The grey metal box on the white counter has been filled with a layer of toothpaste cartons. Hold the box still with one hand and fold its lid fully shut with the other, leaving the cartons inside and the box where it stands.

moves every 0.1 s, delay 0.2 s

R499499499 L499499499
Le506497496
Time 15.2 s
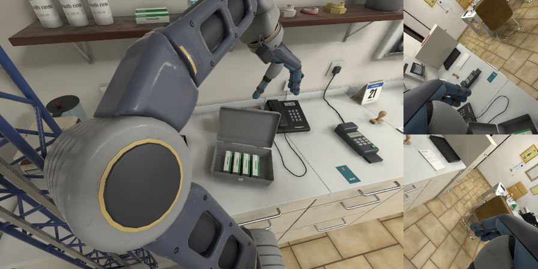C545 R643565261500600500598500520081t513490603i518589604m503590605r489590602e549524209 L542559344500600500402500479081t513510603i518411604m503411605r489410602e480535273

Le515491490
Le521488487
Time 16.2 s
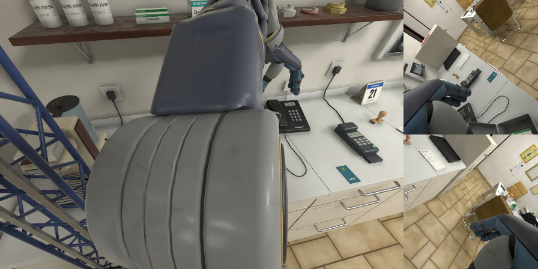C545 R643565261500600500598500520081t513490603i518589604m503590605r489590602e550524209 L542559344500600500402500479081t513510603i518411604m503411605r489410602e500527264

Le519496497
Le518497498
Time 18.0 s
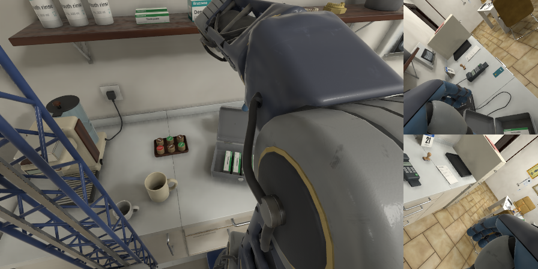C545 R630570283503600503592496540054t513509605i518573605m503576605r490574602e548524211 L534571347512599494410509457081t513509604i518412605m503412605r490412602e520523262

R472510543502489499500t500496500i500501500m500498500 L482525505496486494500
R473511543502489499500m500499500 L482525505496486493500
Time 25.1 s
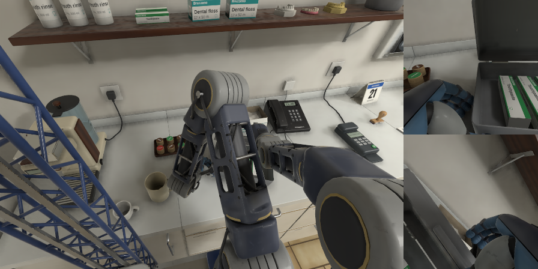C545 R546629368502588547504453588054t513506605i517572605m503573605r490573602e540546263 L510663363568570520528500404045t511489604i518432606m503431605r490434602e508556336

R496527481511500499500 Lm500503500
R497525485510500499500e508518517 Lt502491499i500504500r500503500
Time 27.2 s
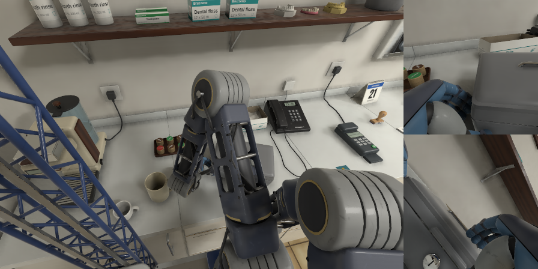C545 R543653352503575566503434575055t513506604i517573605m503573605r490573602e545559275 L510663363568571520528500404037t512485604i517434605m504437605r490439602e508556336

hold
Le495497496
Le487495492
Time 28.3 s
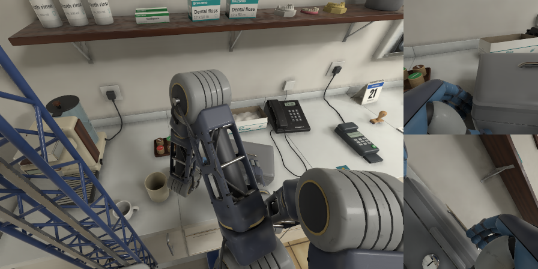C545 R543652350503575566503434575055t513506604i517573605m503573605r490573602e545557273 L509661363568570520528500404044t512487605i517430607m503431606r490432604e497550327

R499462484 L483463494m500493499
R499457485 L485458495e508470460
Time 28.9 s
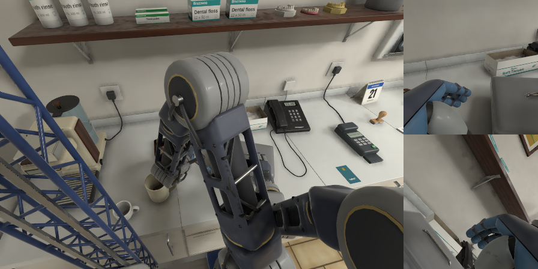C545 R542627342503575566503434575055t513506604i517573605m503573605r490573602e543538252 L499636361568571520528500404081t513510603i518411604m503411605r489411602e502534304

R499490498 L498490499
hold
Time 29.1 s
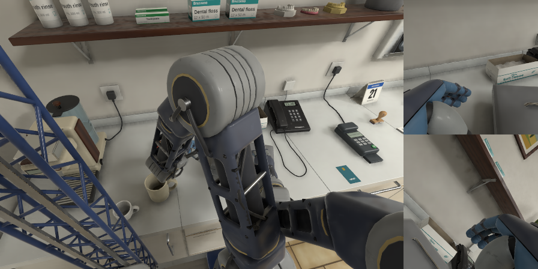C545 R542622341503575566503434575055t513506604i517573605m503573605r490573602e543535248 L499632360568571520528500404081t513510603i518411604m503411605r489410602e504531300

hold
hold
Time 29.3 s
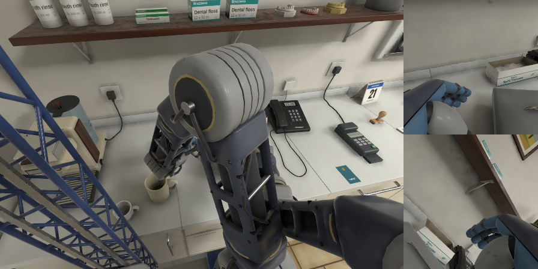C545 R542621341503575566503434575055t513506604i517573605m503573605r490573602e543535247 L499631360568571520528500404081t513510603i518411604m503411605r489410602e504531299

hold
hold
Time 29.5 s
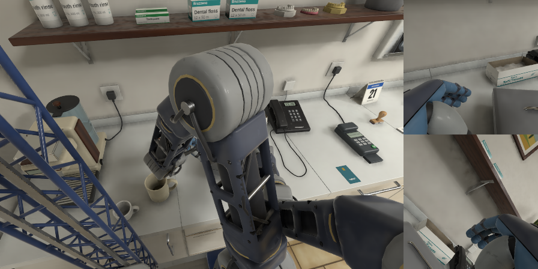C545 R542621341503575566503434575055t513506604i517573605m503573605r490573602e543535247 L499631360568570520528500404081t513510603i518411604m503411605r489410602e504531299

hold
hold
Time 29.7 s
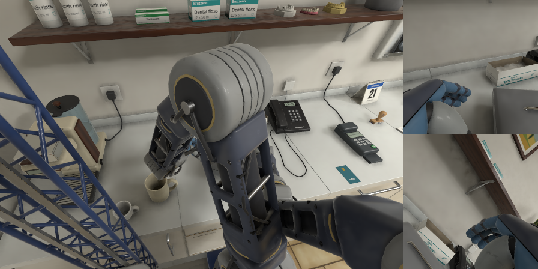C545 R542621341503575566503434575055t513506604i517573605m503573605r490573602e543535247 L499631360568570520528500404081t513510603i518411604m503411605r489410602e504531299

hold
hold
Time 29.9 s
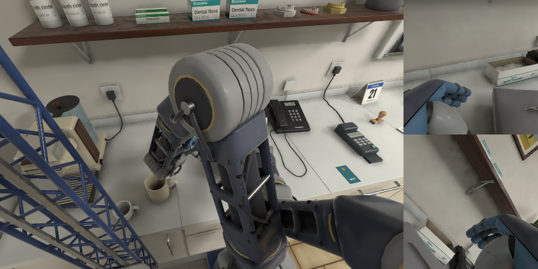C545 R542621341503575566503434575055t513506604i517573605m503573605r490573602e543535247 L499631360568570520528500404081t513510603i518411604m503411605r489410602e504531299

hold
hold
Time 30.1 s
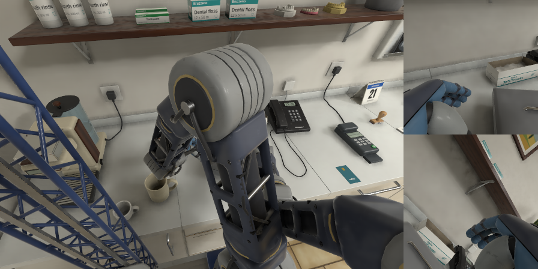C545 R542621341503575566503434575055t513506604i517573605m503573605r490573602e543535247 L499631360568570520528500404081t513510603i518411604m503411605r489410602e504531299

done
